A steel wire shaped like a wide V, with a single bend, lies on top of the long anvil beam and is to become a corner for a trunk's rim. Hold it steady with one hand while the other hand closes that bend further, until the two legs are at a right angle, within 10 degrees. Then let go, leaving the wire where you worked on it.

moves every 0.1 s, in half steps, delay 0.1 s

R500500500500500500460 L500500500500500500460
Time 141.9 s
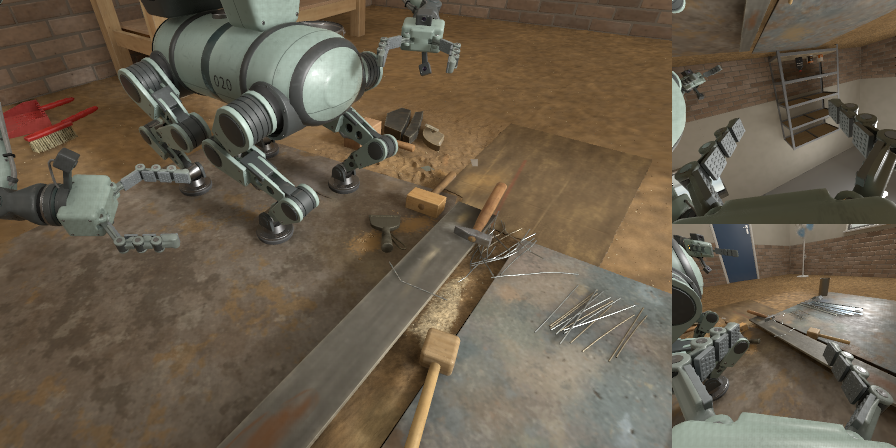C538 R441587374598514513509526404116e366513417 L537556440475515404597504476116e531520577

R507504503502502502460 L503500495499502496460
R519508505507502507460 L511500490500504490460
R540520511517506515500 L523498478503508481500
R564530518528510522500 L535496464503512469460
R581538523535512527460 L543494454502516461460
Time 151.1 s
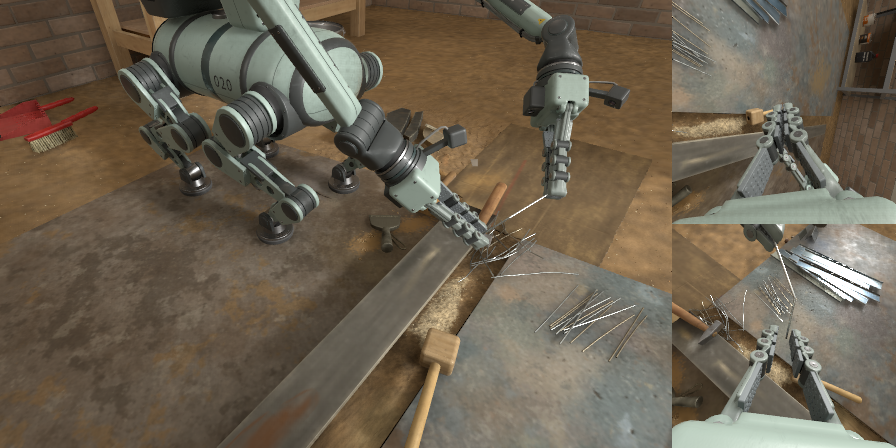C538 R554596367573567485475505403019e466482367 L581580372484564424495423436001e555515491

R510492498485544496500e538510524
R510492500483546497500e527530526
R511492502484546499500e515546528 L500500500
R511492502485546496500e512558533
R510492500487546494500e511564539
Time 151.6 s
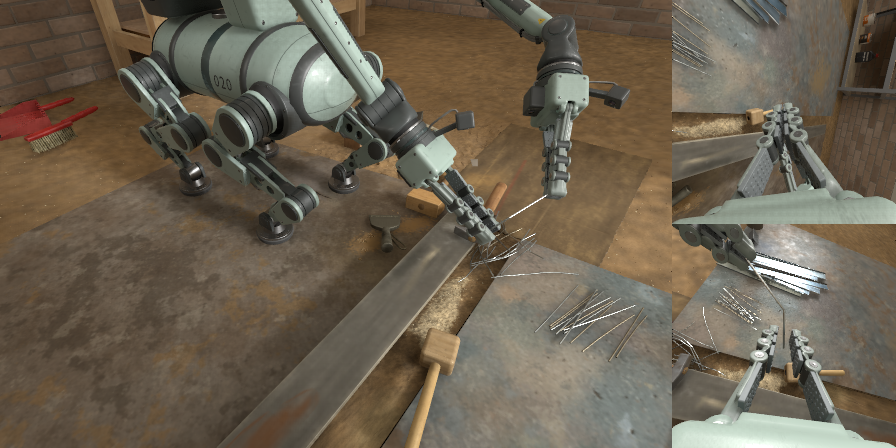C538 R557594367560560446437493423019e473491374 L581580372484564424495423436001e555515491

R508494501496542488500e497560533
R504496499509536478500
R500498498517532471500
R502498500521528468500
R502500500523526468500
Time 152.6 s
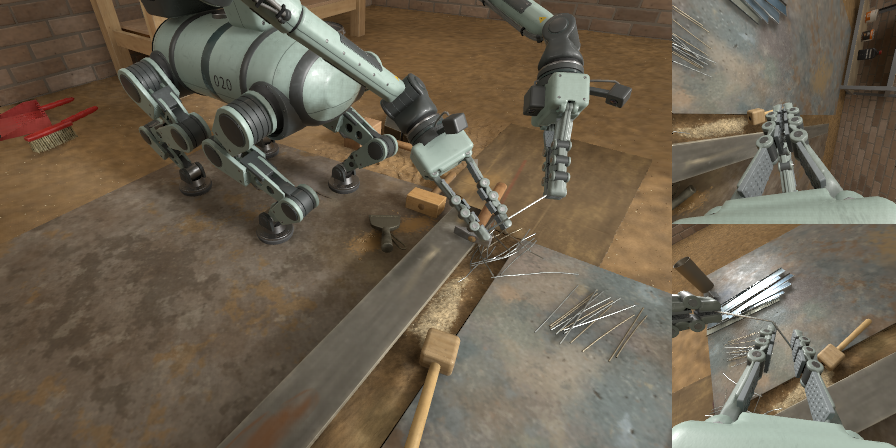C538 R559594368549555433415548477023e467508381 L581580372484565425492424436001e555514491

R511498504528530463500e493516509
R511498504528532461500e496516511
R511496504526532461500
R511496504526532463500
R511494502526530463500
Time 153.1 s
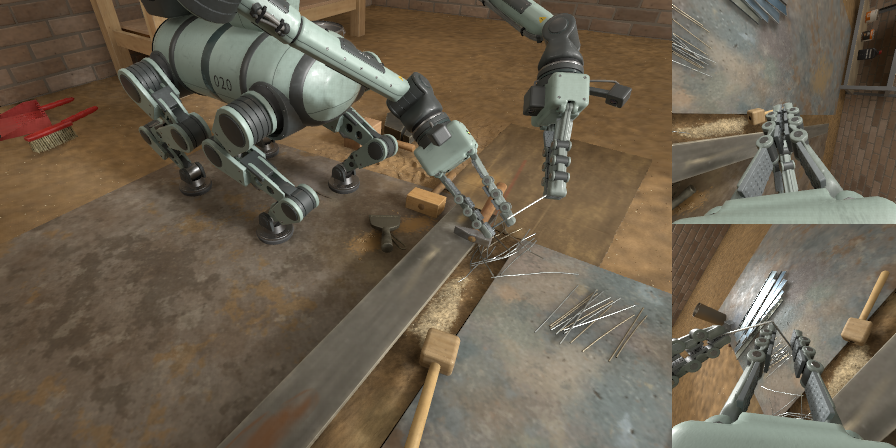C538 R562594370549556433432573511023e466513385 L581580372484565425492424436001e555514491

R510494500525526465500
R508494499518520473500
R504496499511514482500
R502496498503506493500
R502498498495496505510
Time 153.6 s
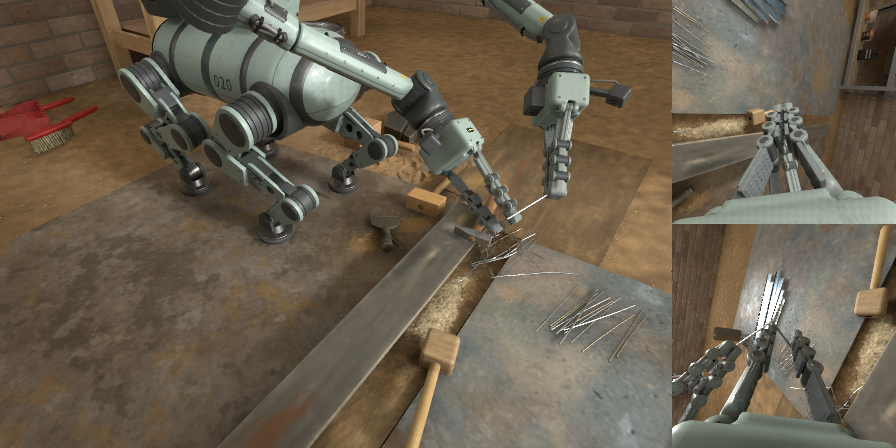C538 R563593371549555433447580527023e465515386 L581580372484564425492424436001e555514491

R500498498487486518500
R500498498480478528500
R500500500477472532504e514480489
R498502502475470533500
R498504502477464520500
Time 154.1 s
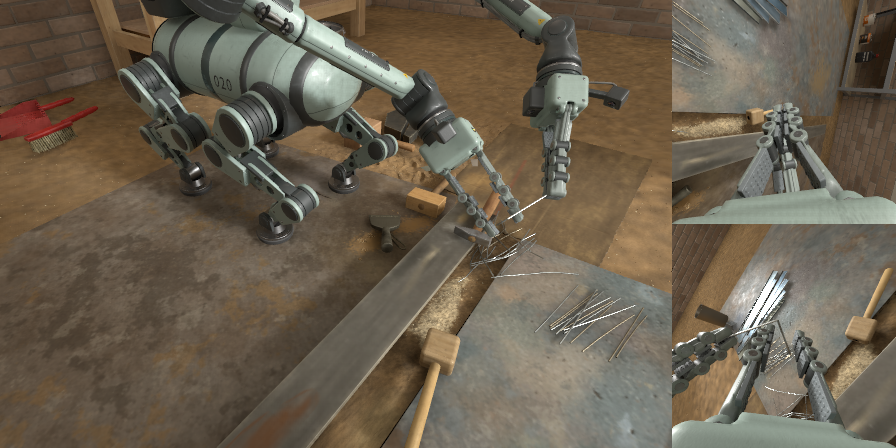C538 R563593370550555433424565498032e468511384 L581581373484564424495423436001e555515491

R499506504483456507500
R494508503487452496500
R495510507490450489500e460486468
R497512507492448487500e461488474
R499508506493448485500e462494480
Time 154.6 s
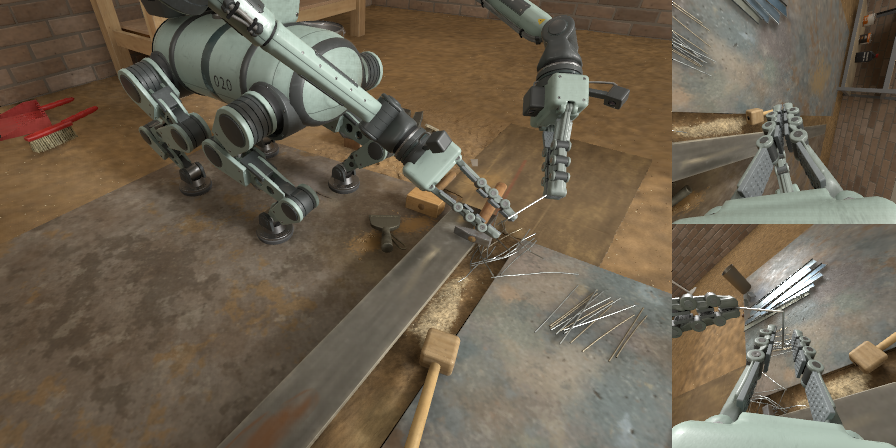C538 R563595372578545456438565456024e459508376 L581581373484564425495423436001e555515491

R495510505493448485500e469498485
R495510505492448487500
R496510503492450487500
R499510504492450487500
R499508508494458491500
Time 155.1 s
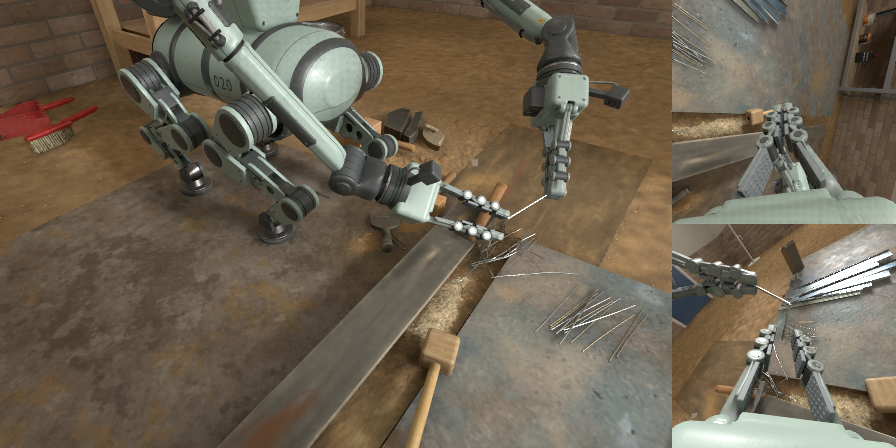C538 R561598373595532496475566429024e456508375 L581581372484564425495423436001e555515491

R501504506497472494500e520506513
R501502504499486496500
R498502502
hold
R500500500500500500500
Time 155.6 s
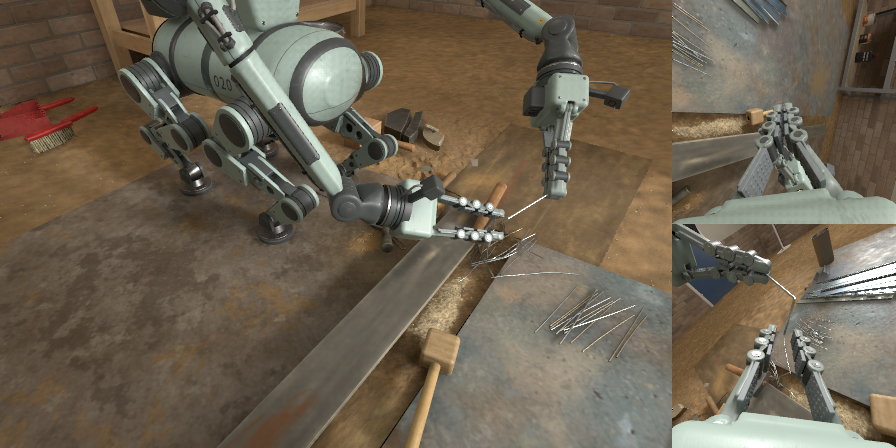C538 R561599374595528508487566426024e459509377 L581580372484564424495423436001e555515491

hold
R502498500500500500476
R504498499498500498500
R504498497497500496500
R502500498497500496500
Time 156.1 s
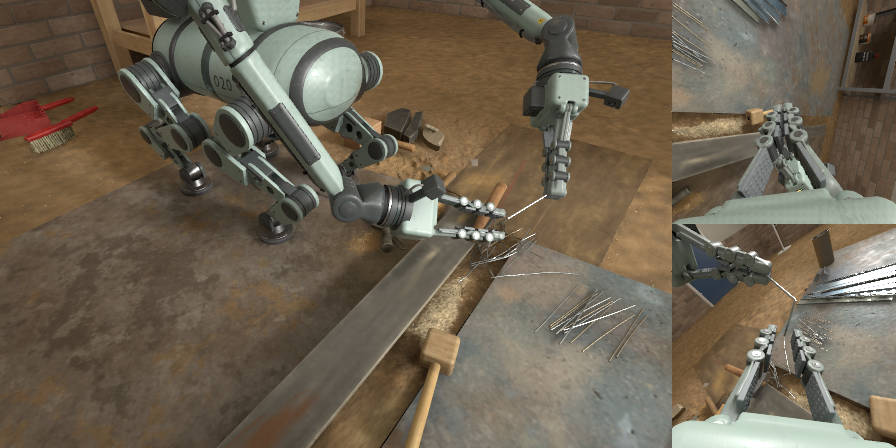C538 R562598373596527508488565425017e459509378 L581581372484564425495423436001e555515491

hold
hold
hold
hold
L500500500500500500530
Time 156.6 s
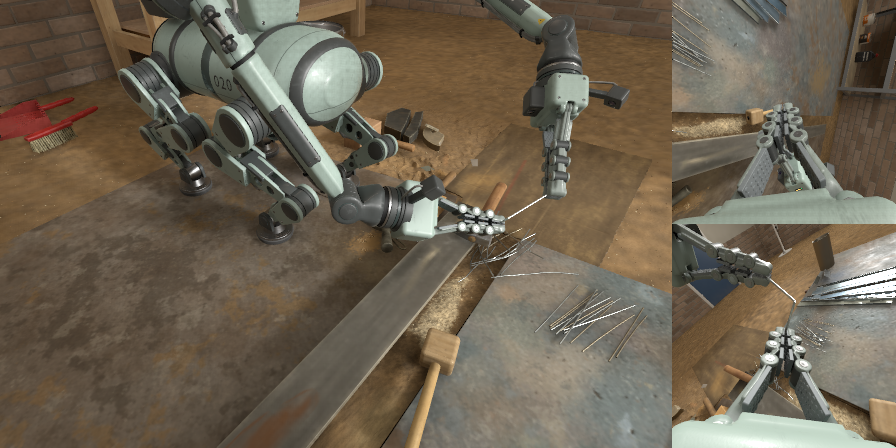C538 R562598373596527508488564424001e459510378 L581581372484564424495423436001e555515491

hold
hold
hold
hold
hold
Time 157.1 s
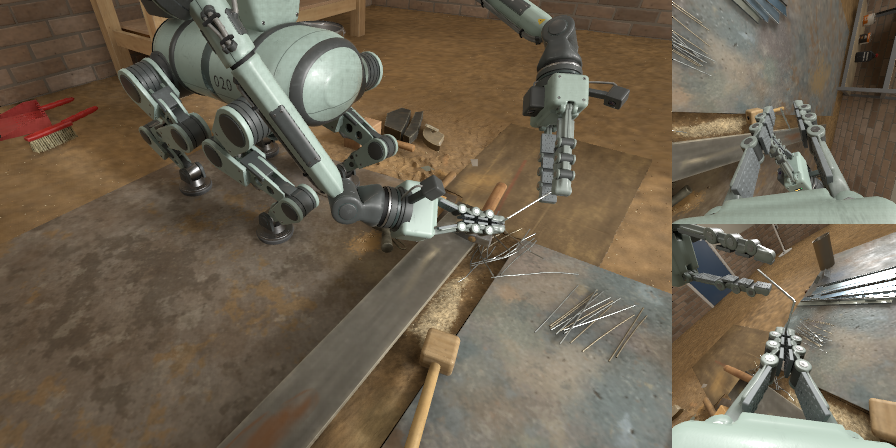C538 R562598373596527508488564424001e459510378 L581581372484564424495423436036e555515491

R498502502502502502500 L500498502
R491510506507504505500 L504492510
R478520514515506508500 L506482523
R462536525526508512500 L509466539
R449548533535512516500 L510452549
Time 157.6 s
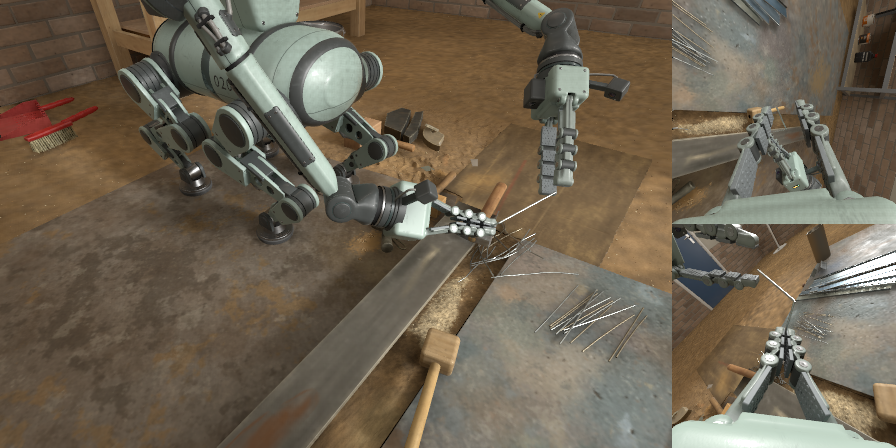C538 R557603376595532507481572433001e457510377 L582576378484564425495423436036e559515499

R441556534540516520500 L511442553
R438558539542516521500 L509440553500502502534
R436560539542516521500 L510442549
R438560539542516521500 L509450541
R438560541544516521500e475520510 L505464528
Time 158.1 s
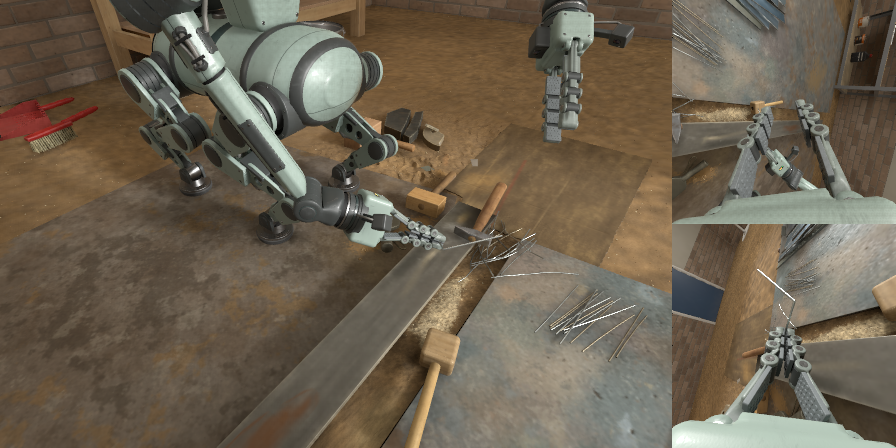C538 R540619387588546509458586471001e450514378 L585561391484564425494423436043e567511517

R438558541544516521500e476522514 L503480516
R436560539542516521500 L501492506500500500500
R445560534537514518500e491526522
R464558524526510512500e502534534
R484550515513506508500e513534542
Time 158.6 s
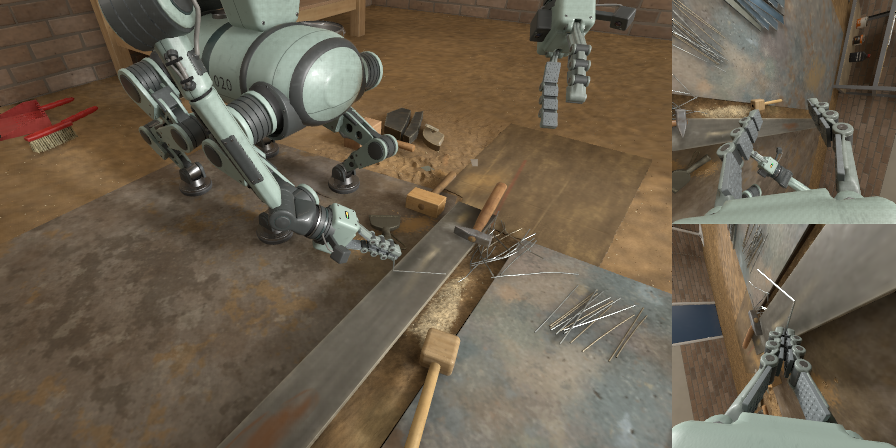C538 R525636397581556516442581509001e446521384 L585558393484564425495423436070e568510520

R497538505e513528538
R500526500500500502516e509522529 L500500500
R500516500
R502506500
hold
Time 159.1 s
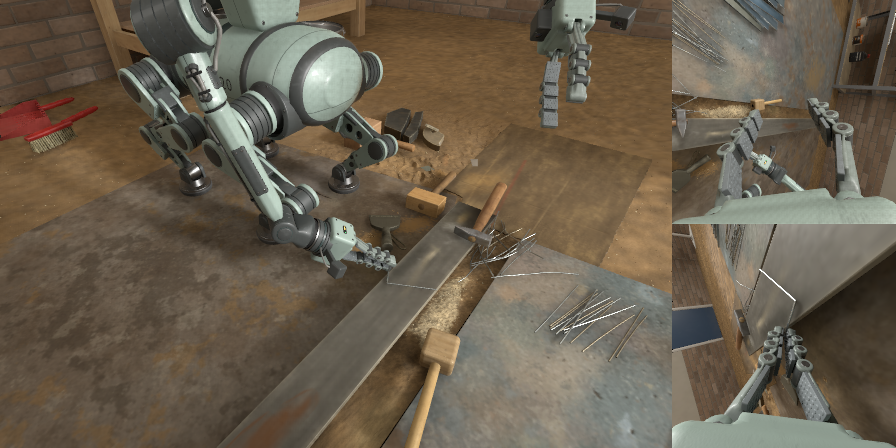C538 R524642397580557517441580511016e449527392 L585558393484564425495423436070e568510520

hold
R500500500
hold
hold
hold
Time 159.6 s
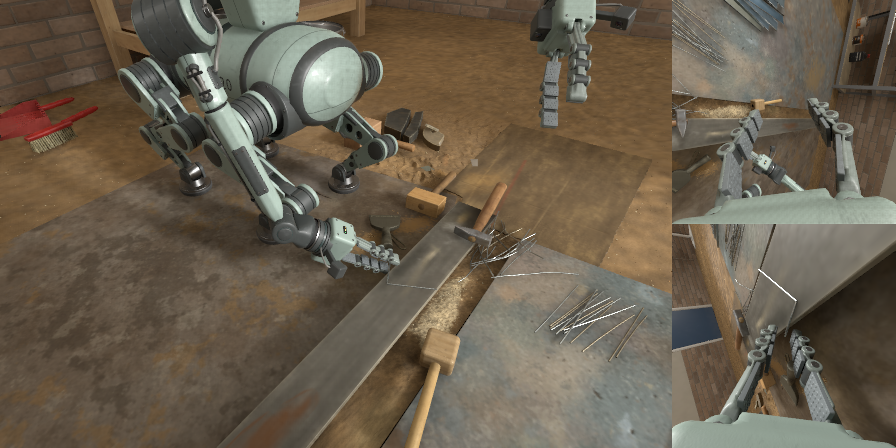C538 R524642397580557517441580511022e449526392 L585558393484564425495423436070e568510520

hold
R494496499
R485490496
R475478494
R466464493500500500540
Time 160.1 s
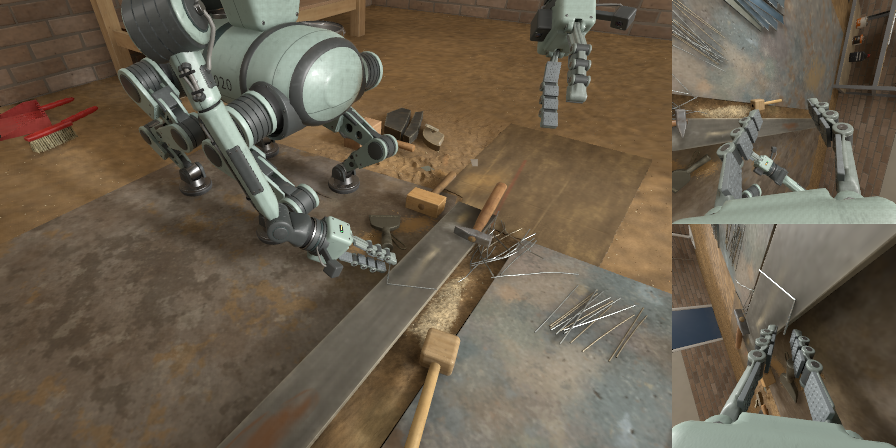C538 R521640397580557517441580511022e445524387 L585558393484564425495423436070e568510520

R460444490500500500540
R458430491502500500540
R462428490502500498540
R466434493500498498540
R477452496500498500529
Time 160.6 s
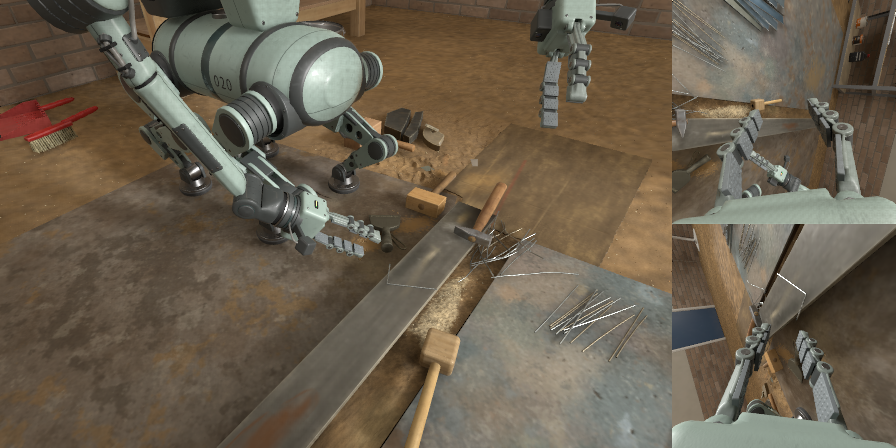C538 R510622394580558516441580511055e429509371 L585558393484564425495423436070e568510520

R486472498
R494488501
hold
hold
hold
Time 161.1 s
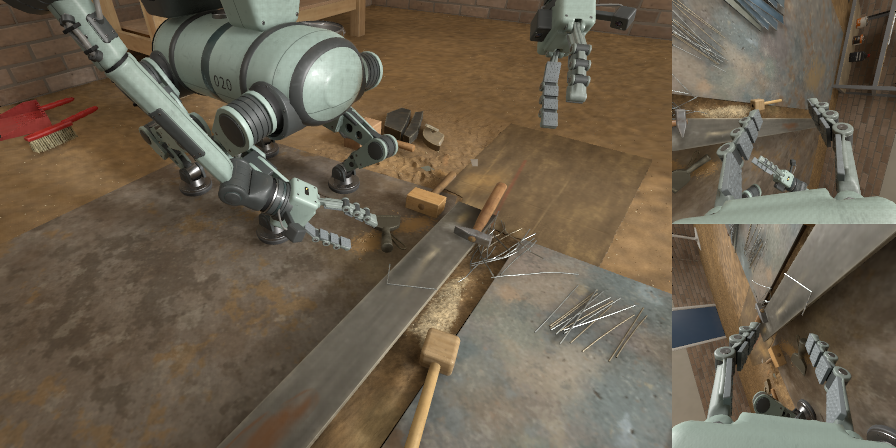C538 R508618394580558516440580511070e426506369 L585558393484564425495423436070e568510520

hold
hold
hold
hold
hold
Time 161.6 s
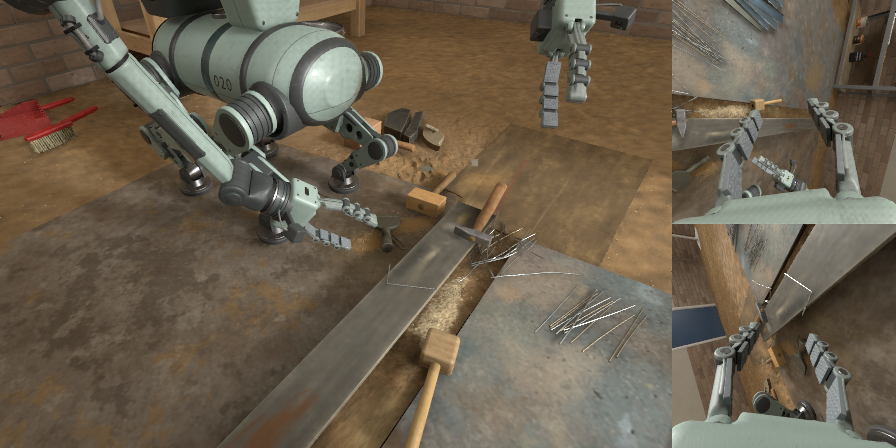C538 R508618394580558517440580511070e426506369 L585558393484564425495423436070e568510520

hold
hold
hold
hold
hold
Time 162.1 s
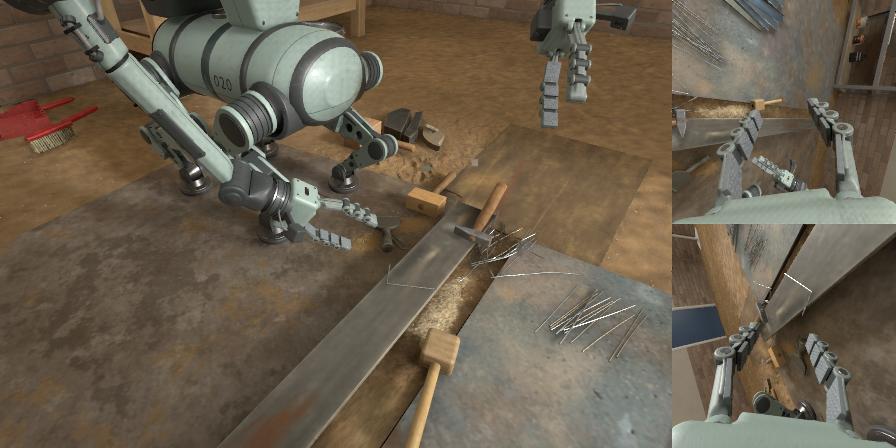C538 R508619394580558517440580511070e426506369 L585558393484564425495423436070e568510520

done
